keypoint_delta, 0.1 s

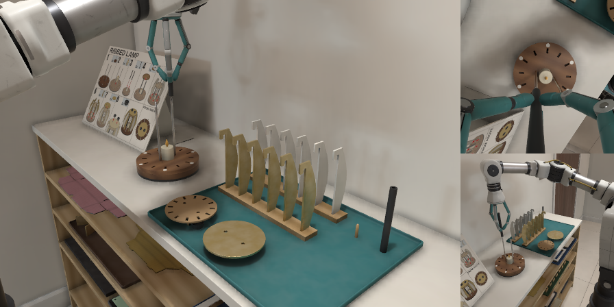R -158 225 1042, 1 100 -1, -79 0 -61, 8, tips 0 -11 199, 8 4 199, -9 5 199. Base. Camera 478, 0 39 92, 100 1 0

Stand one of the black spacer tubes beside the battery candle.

R500506500493500495505500505t500507498i490495496m509493496 B500500500
